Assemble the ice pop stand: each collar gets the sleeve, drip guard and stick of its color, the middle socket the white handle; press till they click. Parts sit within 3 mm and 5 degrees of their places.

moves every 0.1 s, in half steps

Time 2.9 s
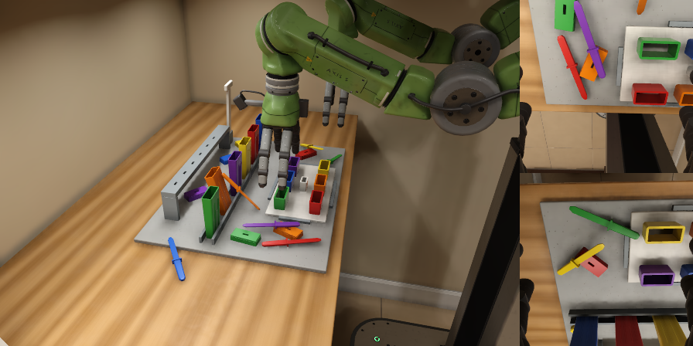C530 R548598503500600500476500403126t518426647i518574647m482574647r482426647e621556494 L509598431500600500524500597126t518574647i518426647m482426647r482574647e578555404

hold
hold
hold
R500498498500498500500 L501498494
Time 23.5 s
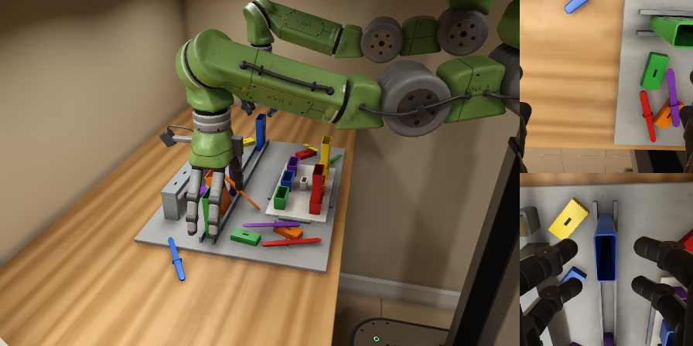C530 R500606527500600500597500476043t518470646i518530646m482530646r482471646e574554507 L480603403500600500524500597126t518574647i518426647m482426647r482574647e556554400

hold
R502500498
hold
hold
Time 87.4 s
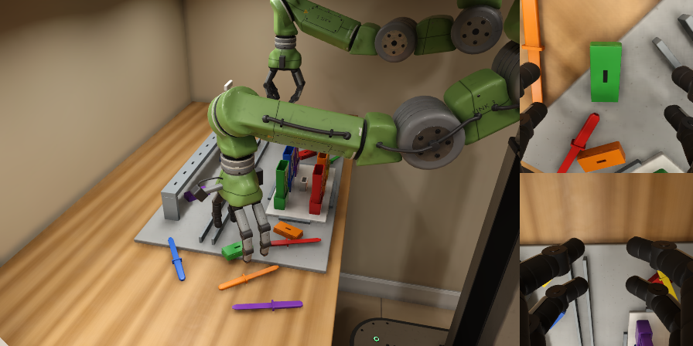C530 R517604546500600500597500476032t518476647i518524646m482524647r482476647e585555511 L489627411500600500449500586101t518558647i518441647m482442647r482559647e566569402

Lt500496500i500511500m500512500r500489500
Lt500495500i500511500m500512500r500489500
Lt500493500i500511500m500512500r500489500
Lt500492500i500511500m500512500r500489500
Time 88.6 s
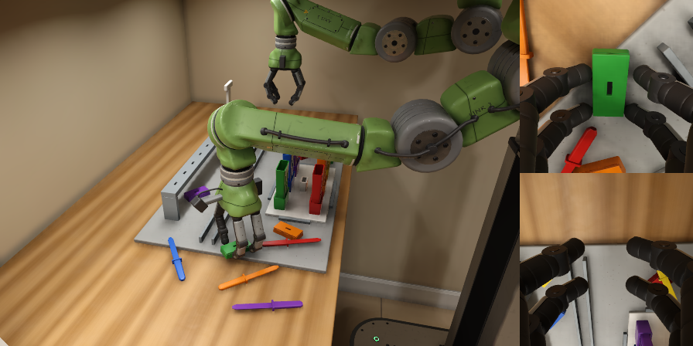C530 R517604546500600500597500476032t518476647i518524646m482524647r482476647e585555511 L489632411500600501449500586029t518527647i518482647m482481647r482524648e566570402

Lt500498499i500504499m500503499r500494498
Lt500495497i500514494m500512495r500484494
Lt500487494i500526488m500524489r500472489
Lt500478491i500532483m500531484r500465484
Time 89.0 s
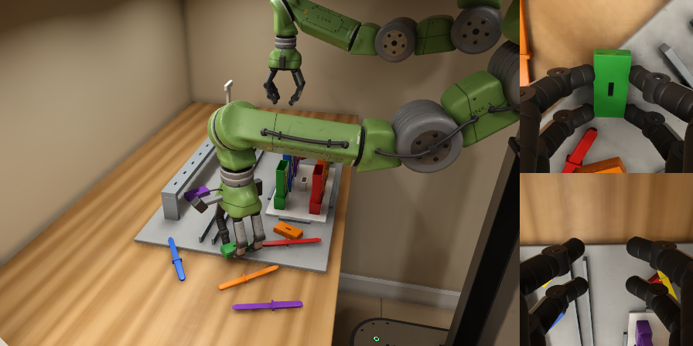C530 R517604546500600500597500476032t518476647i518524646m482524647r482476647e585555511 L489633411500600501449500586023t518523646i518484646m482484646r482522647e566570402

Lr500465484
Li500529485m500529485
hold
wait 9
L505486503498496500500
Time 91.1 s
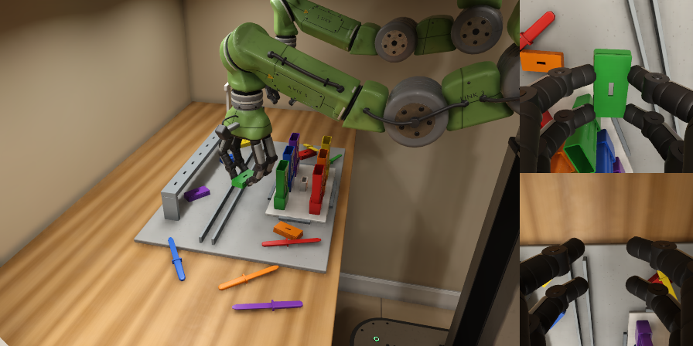C530 R517604546500600500597500476032t518476647i518524646m482524647r482476647e585555511 L494605438500600500415500553022t518523646i518485646m482484646r482522647e564563410

L534442574500458500500
L552456562500462500500
L569476545502468500500
L569492528502478498500
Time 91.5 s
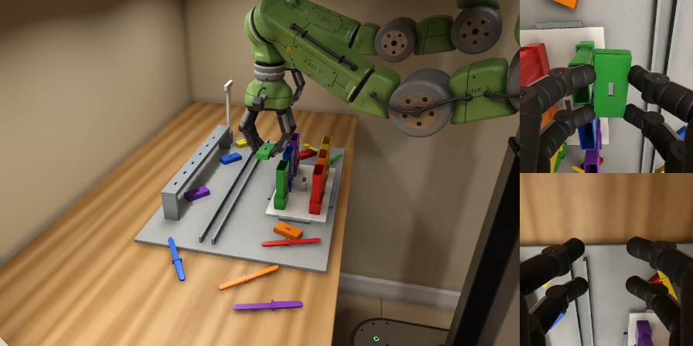C530 R517604546500600500597500476032t518476647i518524646m482524647r482476647e585555511 L506597450499600500404499529022t518523646i518485646m482484646r482522647e568560413

L557502516500486498500
L535504509
L515502503
hold
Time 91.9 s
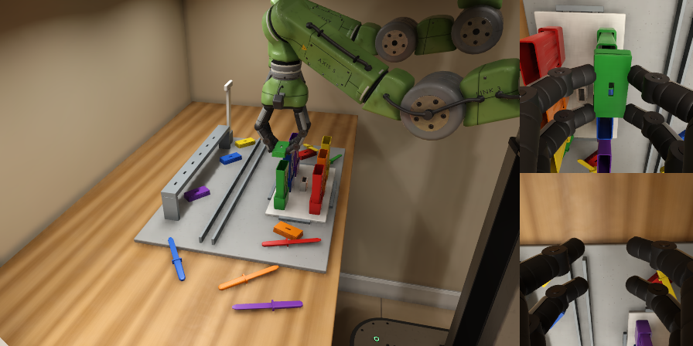C530 R517604546500600500597500476032t518476647i518524646m482524647r482476647e585555511 L512598452500600499403500525022t518523646i518485646m482484646r482522647e572561412

Le510464492
L502500498e510466492
hold
L503506497
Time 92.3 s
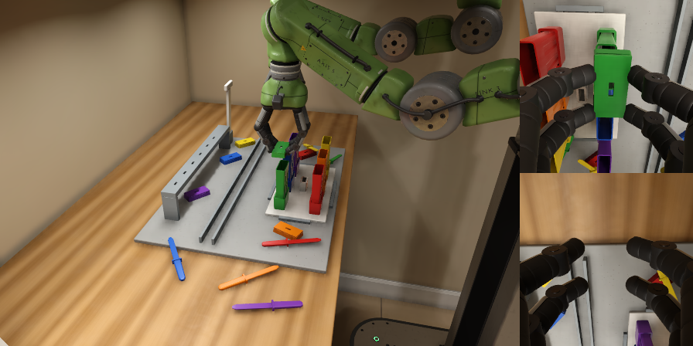C530 R517604546500600500597500476032t518476647i518524646m482524647r482476647e585555511 L512598452500600499403500525022t518523646i518485646m482484646r482522647e572561412

L507524494502498502500
L509540494502496502500e514526491
L507534496
L504522499
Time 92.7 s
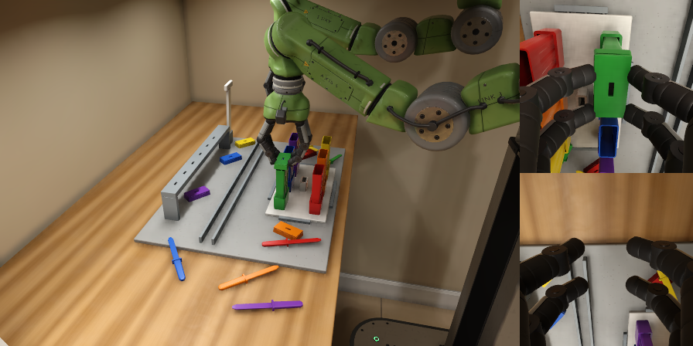C530 R517604546500600500597500476032t518476647i518524646m482524647r482476647e585555511 L513605452500600500403500523022t518523646i518485646m482484646r482522647e574565411

L502516500
L502518498
L502518498
L502520498
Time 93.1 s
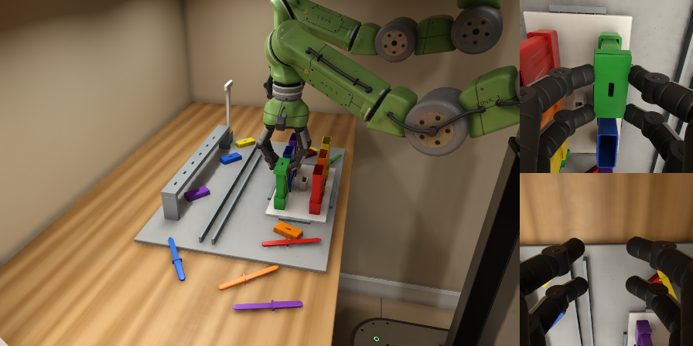C530 R517604546500600500597500476032t518476647i518524646m482524647r482476647e585555511 L513608452499600501403499523022t518523646i518485646m482484645r482522646e575567410

L503524497
L503528497t500480492i500530484
L503528497500500498500
L503524497
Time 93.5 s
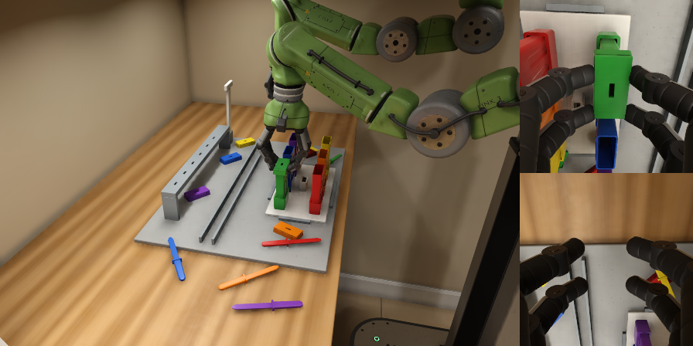C530 R518604546500600500597500476032t518476647i518524646m482524647r482476647e584555511 L513609452498600501403498523022t518523646i518485645m482485645r482522646e575568410

L503512495
L505504495
L503502497
hold
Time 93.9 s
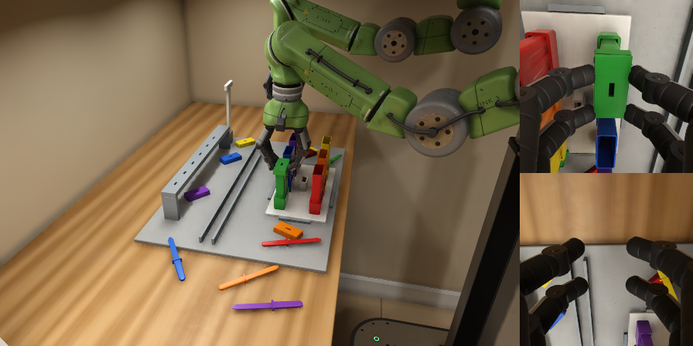C530 R517604546500600500597500476032t518476647i518524646m482524647r482476647e584555511 L512608452499600501403499523022t518523646i518485645m482484645r482522646e575568410

hold
hold
L502498498500500500500
hold
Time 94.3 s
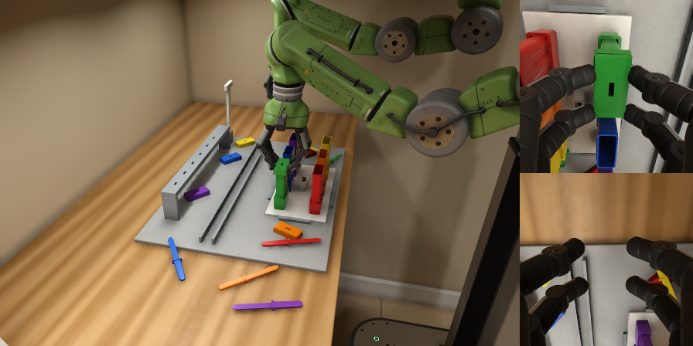C530 R517604546500600500597500476032t518476647i518524646m482524647r482476647e585555511 L513608452499600501403499523022t518523646i518485645m482484645r482522647e575568410

hold
hold
hold
L504500499t500487496i500519492m500519492r500478492
L504502499t500498499i500504499m500503499r500496499
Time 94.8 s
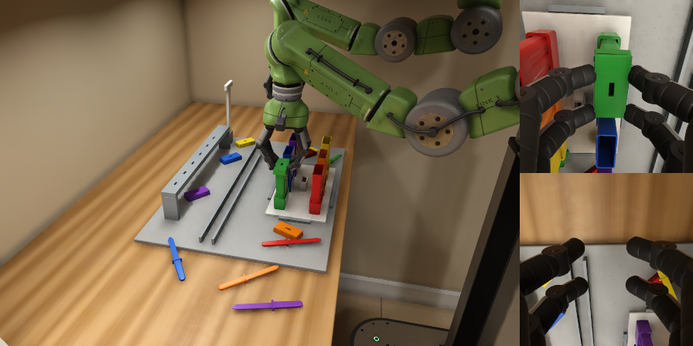C530 R517604546500600500597500476032t518476647i518524646m482524647r482476647e585555511 L513608452499600501403499523022t518523646i518485645m482484645r482522647e575568410

L503504497t500501500i500499500m500499500r500501500
L503504497t500501500i500499500m500499500r500501500
Lt500502500i500499500m500499500r500501500
Lt500502500i500498500m500498500r500502500
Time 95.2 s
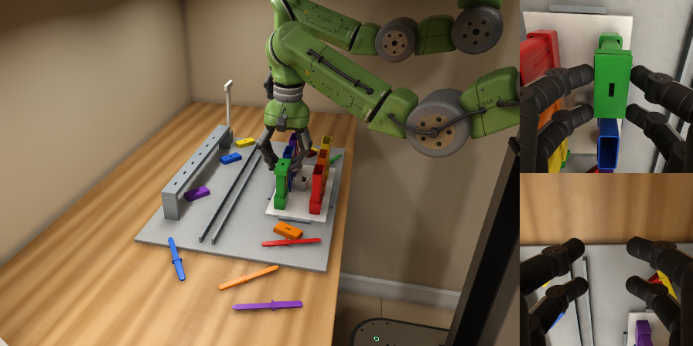C530 R517604546500600500597500476032t518476647i518524646m482524647r482476647e585555511 L513609452499600501403499523027t518525646i518483646m482482646r482525647e575568410

Lt500508500i500489500m500489500r500507500
Lt500513500i500480500m500482500r500514499
Lt500517501i500478501m500479501r500516500
Lt500514501i500482501m500482501r500514500
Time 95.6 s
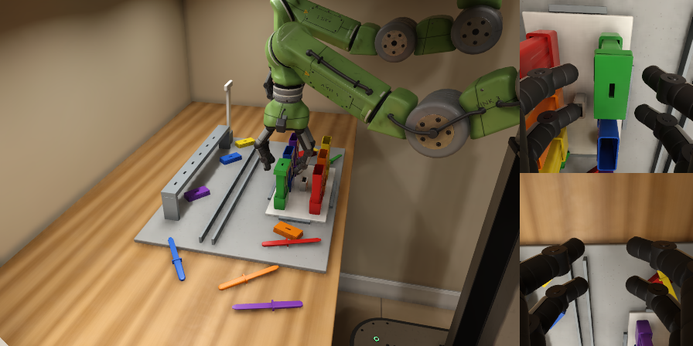C530 R517604546500600500597500476032t518476647i518524646m482524647r482476647e585555511 L513609452499600501403499523056t518538646i518466646m482467646r482536647e575568410

Lt500507500i500489500
Lt500501500
L500492492
L497478476500502500500
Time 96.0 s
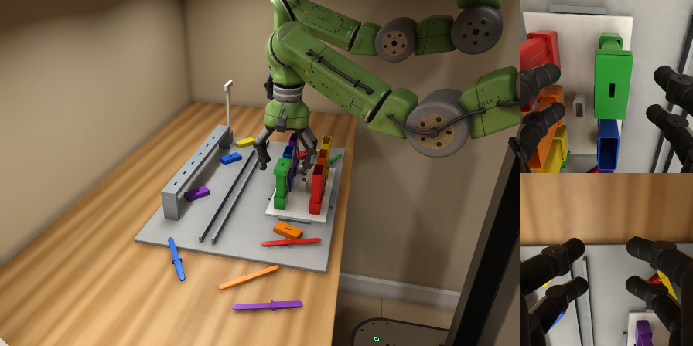C530 R517604546500600500597500476032t518476647i518524646m482524647r482476647e585555511 L513608451499600501403499523073t518545647i518456647m482456647r482544647e575568410

L492472455500504500500
L484482426500508498500
Re498502500 L487508413500512498500e515486474
L502542422498514500500
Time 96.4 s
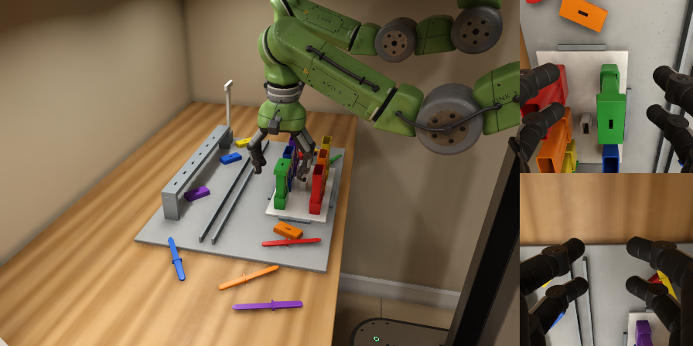C530 R517604546500600500597500476032t518476647i518524646m482524647r482476647e585555511 L510605437500600501404500529073t518544647i518455646m482456647r482544647e577564406

L516566443498514500500
L526576468498512500500
L526574486498510500500
L520560496
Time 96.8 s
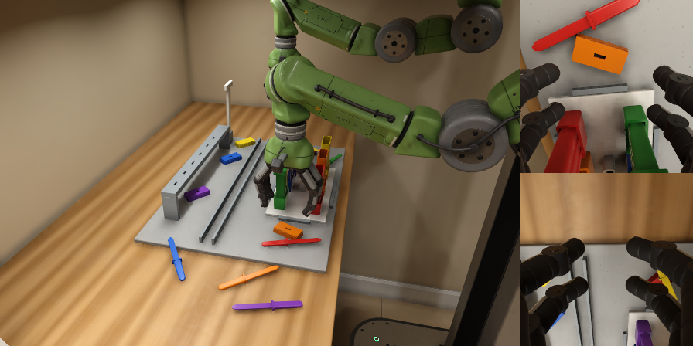C530 R517604546500600500597500476032t518476647i518524646m482524647r482476647e585555511 L514621429500600500407500538073t518544647i518455646m482456647r482544647e585571402

L512540497500502500500
L506520499
hold
hold
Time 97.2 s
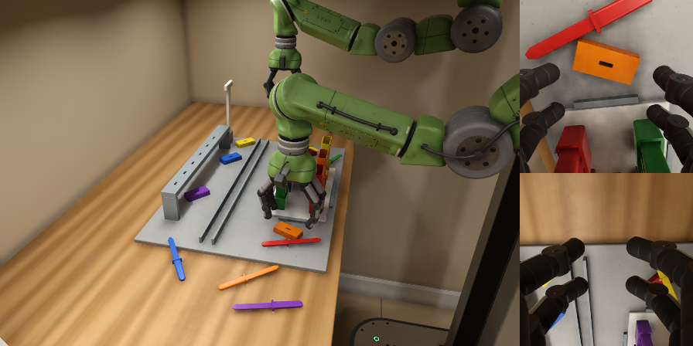C530 R517604546500600500597500476032t518476647i518524646m482524647r482476647e585555511 L515627429500600500408500538073t518544647i518455646m482456647r482544647e587573401

L502512498
L502526498500500502500
L502528500
L502522500
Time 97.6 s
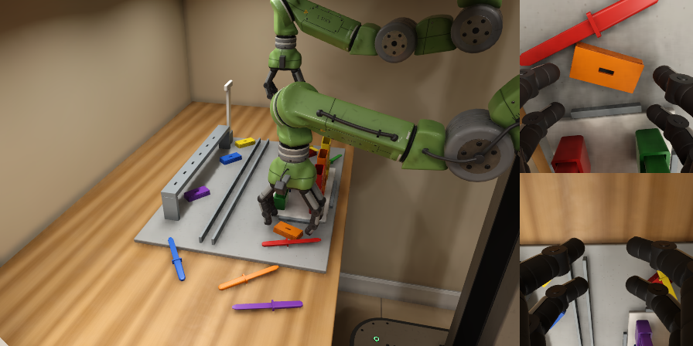C530 R517604546500600500597500476032t518476647i518524646m482524647r482476647e585555511 L515631429500600500408500538073t518544647i518455646m482456647r482544647e587574401

L502512500
hold
hold
Lt500497500i500503500m500502500r500498500
Lt500492500i500509500m500508500r500492500
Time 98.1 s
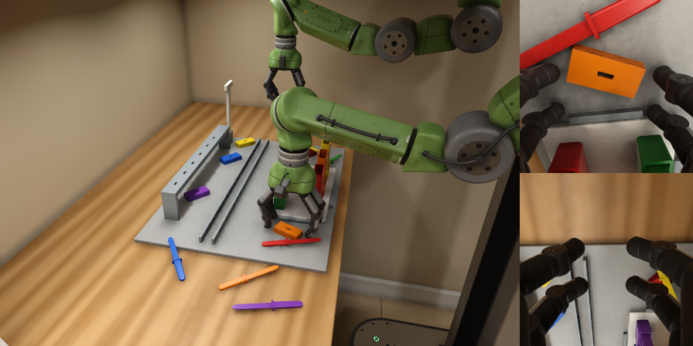C530 R517604546500600500597500476032t518476647i518524646m482524647r482476647e585555511 L515633429500600500408500538072t518544647i518456646m482456647r482544647e587575401

Lt500488500i500512500m500511500r500488500
Lt500498500i500503500m500503500r500497500
Lt500493498i500512498m500512498r500487498
Lt500485496i500524494m500522494r500475494
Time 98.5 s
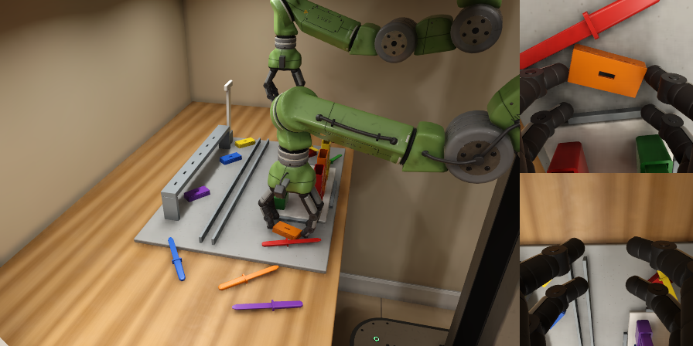C530 R517604546500600500597500476032t518476647i518524646m482524647r482476647e585555511 L515633429500600500408500538057t518537647i518463646m482464647r482539647e587575401

Lt500477494i500532491m500531491r500466490
Lm500522492r500470491
L505502497t500473492i500535488m500516494r500471491
L496494499t500477494i500531491m500503500r500477494
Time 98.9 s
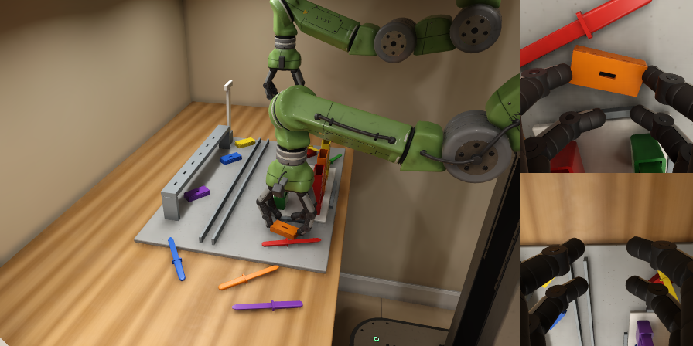C530 R517604546500600500597500476032t518476647i518524646m482524647r482476647e585555511 L514632429499600500408499538052t518534646i518466646m482494638r482529645e587574401

L480486500t500482496i500524494m500493504r500486497
L458482503t500487498i500518497m500486507r500496500
L440486509t500490499i500514498m500484506r500504501
L439492511t500492499i500511499m500487504r500508502
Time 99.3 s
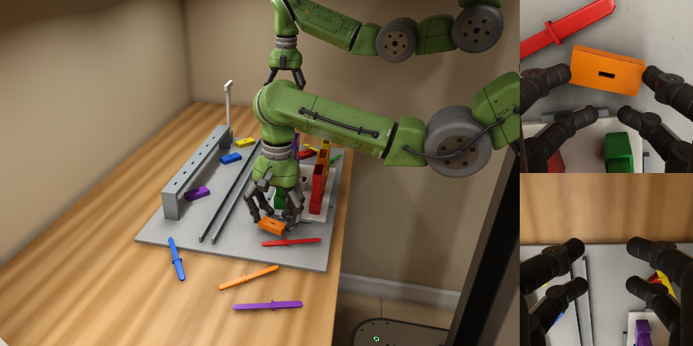C530 R518604546500600500597500476032t518476647i518524646m482524647r482476647e585555511 L506629430500600500408500538053t518534646i518465646m482483644r482519644e578573404

L451496509t500493499i500509499m500490502r500507501
L472506504500500500500t500495499i500508499m500492501r500507501
L494516501i500507499m500494500r500506501
L504514499t500494499i500509499m500498500r500503501
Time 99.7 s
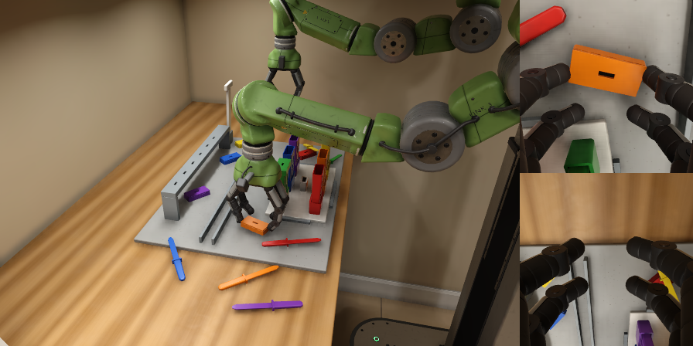C530 R517604546500600500597500476032t518476647i518524646m482524647r482476647e585555511 L498631432501600500408501538055t518535647i518464647m482473646r482527645e571572406

L503508497t500490498i500514497m500505499r500496499
Lt500483496i500524494m500515496r500485496
Lt500476493i500535489m500525491r500475491
Lt500479495i500530492m500516495r500483495
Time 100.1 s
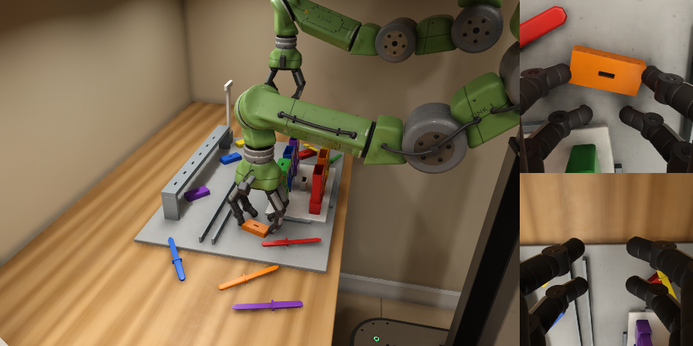C530 R517604546500600500597500476032t518476647i518524646m482524647r482476647e585555511 L499632432500600500408500538052t518534646i518465646m482485642r482515642e571573406

Lt500485497i500523495m500500501r500499501
Lt500490498i500515497m500492503r500508503
Lt500497500i500505500m500497501r500504501
L502498500t500501500i500499500m500502498r500499498
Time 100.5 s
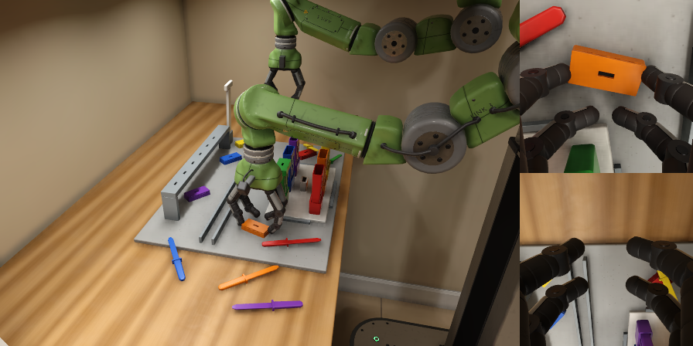C530 R517604546500600500597500476032t518476647i518524646m482524647r482476647e585555511 L498632432500600500408500538054t518534646i518465647m482486642r482514642e571573406

Lm500502498r500498498
Lt500501500i500499500m500500499r500500499
Lt500502500i500499500m500498500r500502500
Lt500505500i500495500m500491502r500509502
Lt500511500i500489500m500476505r500524505
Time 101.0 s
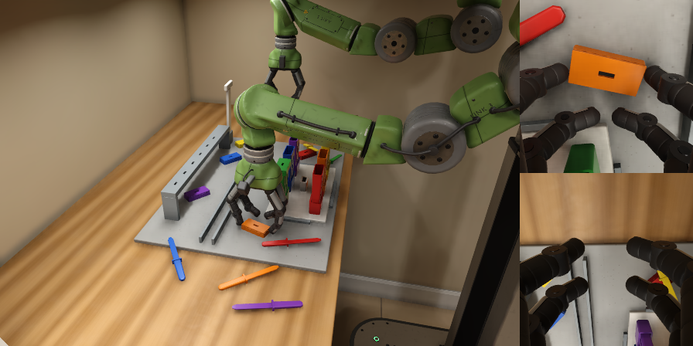C530 R517604546500600500597500476032t518476647i518524646m482524647r482476647e585555511 L498632432500600500408500538060t518538647i518462647m482486641r482514641e571573406

Lm500473506r500527506
Lt500505500i500495500m500477504r500522504
Lt500499500i500500499r500513502
Li500503500m500494500r500506500
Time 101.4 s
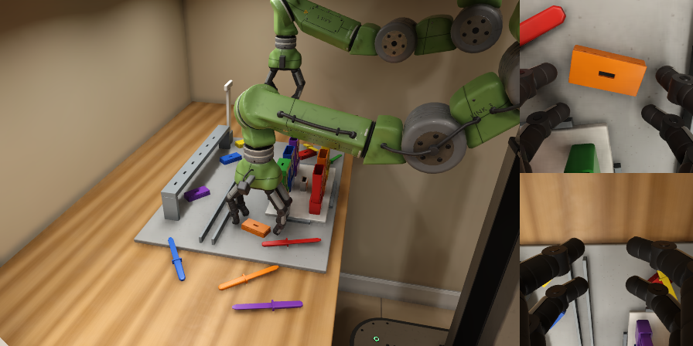C530 R517604546500600500597500476032t518476647i518524646m482524647r482476647e585555511 L498632432500600500408500538077t518546647i518453647m482459646r482541647e571573406

L502496500i500502500m500497500r500503500
L502476498500490500500m500498500
L501454494500474500500r500501500
L498442490500452500500
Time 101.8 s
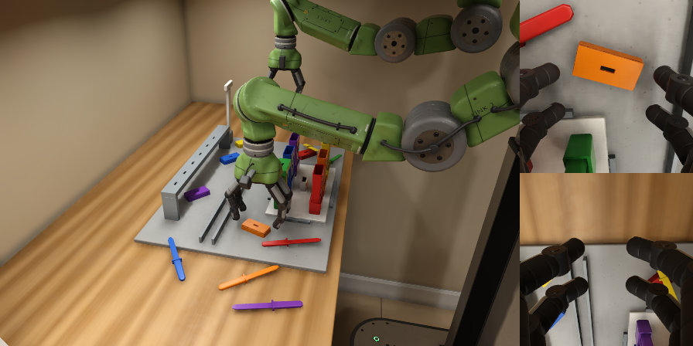C530 R517604546500600500597500476032t518476647i518524646m482524647r482476647e585555511 L498627431500600500405500530073t518545647i518455647m482456646r482544647e571572406

L498438490500434500500
L497440488500424500500
L497450488500422498500
L496480489500422498500
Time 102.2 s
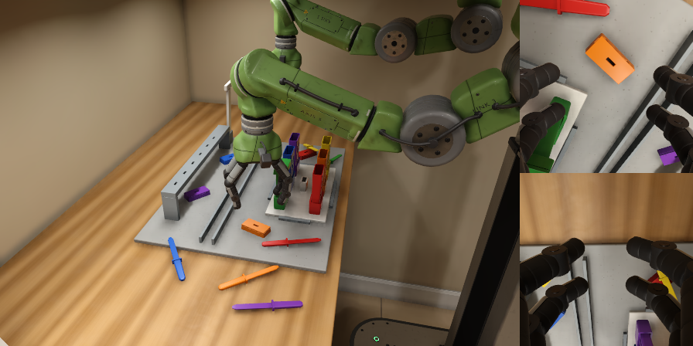C530 R517604546500600500597500476032t518476647i518524646m482524647r482476647e585555511 L498615429500600500403500476073t518545647i518455647m482456646r482544647e570569406

L496510489500424500500
L498534492500430500500
L501546496500436500500
L502548498500454500500
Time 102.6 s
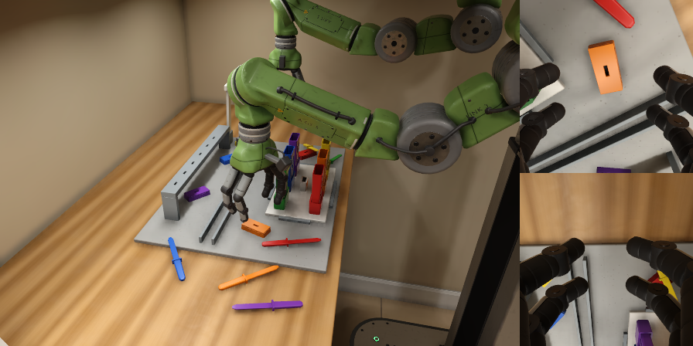C530 R517604546500600500597500476032t518476647i518524646m482524647r482476647e585555511 L497621428500600500429500430073t518545647i518455647m482456646r482544647e569574406

L502540500500472500500
L502522500500486500500
hold
hold
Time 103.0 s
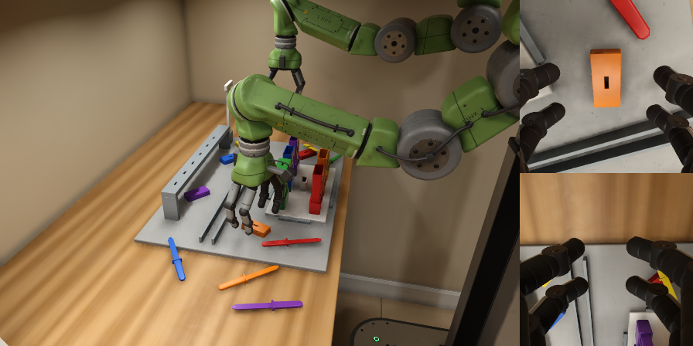C530 R517604546500600500597500476032t518476647i518524646m482524647r482476647e585555511 L497627428501600500439500421073t518545647i518455647m482456646r482544647e570576406

hold
L502514500500496502500t500494500i500505500m500506500r500494500
L500528500500490502500t500489500i500511500m500511500r500489500
L500530498t500488500i500512500m500512500r500488500
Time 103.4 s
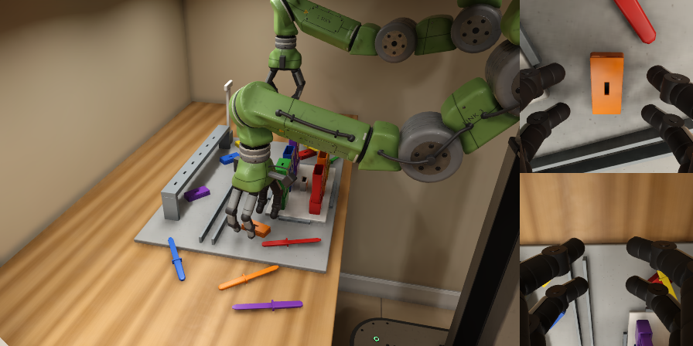C530 R517604546500600500597500476032t518476647i518524646m482524647r482476647e585555511 L496631428500600500443500418059t518537647i518462647m482463646r482537647e570577406

L500524498t500488500i500512500m500512500r500488500
L502514500500498500500t500488500i500512500m500512500r500488500
Lt500488500i500512500m500512500r500488500
Lt500488500i500513500m500512500r500488500
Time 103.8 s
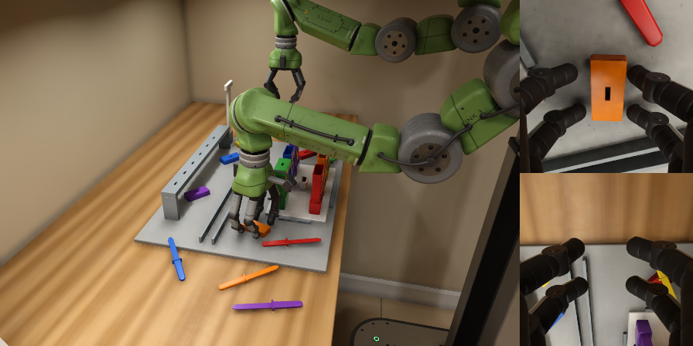C530 R517604546500600500597500476032t518476647i518524646m482524647r482476647e585555511 L497633428500600500444500417036t518522647i518470647m482477647r482524647e570577406

Lt500494500i500513499m500505500r500493500
Lt500496500i500513499m500505500r500494500
Lt500495498i500508497m500507497r500493497
Lt500487494i500518493m500520492r500481492
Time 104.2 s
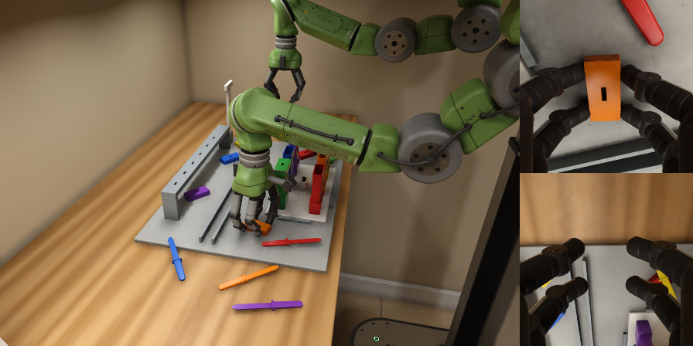C530 R517604546500600500597500476032t518476647i518524646m482524647r482476647e585555511 L496633428500600500444501417025t518517647i518476647m482480647r482520647e570577406

Lt500479490i500528487m500531485r500470485
Lt500479490i500530487m500533484r500469485
L502496498498502500500
L502472498498506500500
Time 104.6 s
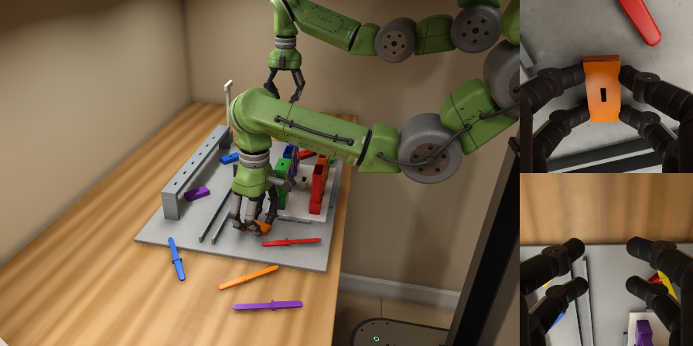C530 R517604546500600500597500476032t518476647i518524646m482524647r482476647e585555511 L496632428500600500443500418022t519515646i518477646m482480646r482518646e570577406

L502442498500512500500
L503412497500526500500
L504394499500538500500
L507388505500546500500
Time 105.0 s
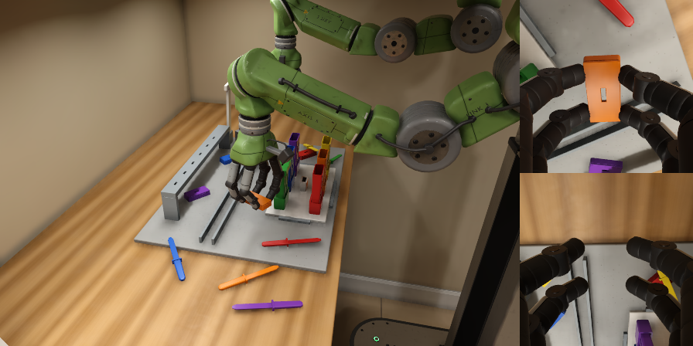C530 R517604546500600500597500476032t518476647i518524646m482524647r482476647e585555511 L497613428499600500426500433022t519515646i518477646m482480646r482518646e569572406

L515392513500552498500
L539418537500556498500
L564448558500558498500
L579476571500558498500
